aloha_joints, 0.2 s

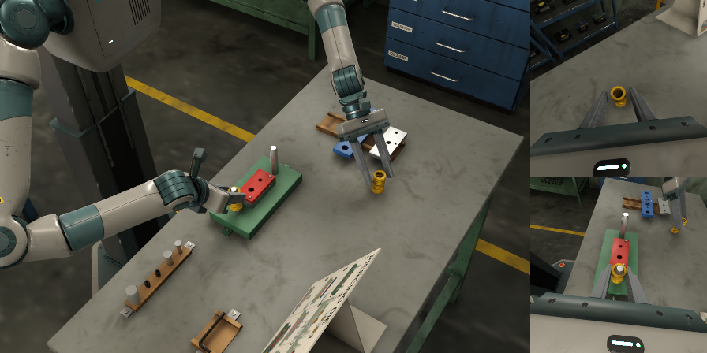R joints 32 48 -61 118 -106 53 -35, 448 -80 101, 3 69 -72, 100 -4 0, 31. L joints 48 44 -78 91 -142 33 30, 708 197 47, 59 -37 -72, -54 -84 0, 51. Torso joints 895. Base. Camera 1090 -808 1214, -40 54 -74, 84 55 -6
[0.842, 0.766, -1.355, 1.595, -2.477, 0.568, 0.519, 0.40, 0.555, 0.834, -1.061, 2.063, -1.857, 0.920, -0.619, 0.24, 0.895, 0.000, 0.000, 0.000]

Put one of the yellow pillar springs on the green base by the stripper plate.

[0.841, 0.765, -1.355, 1.594, -2.477, 0.569, 0.520, 0.40, 0.530, 0.822, -1.072, 2.020, -1.868, 0.891, -0.658, 0.16, 0.895, 0.000, 0.000, 0.000]
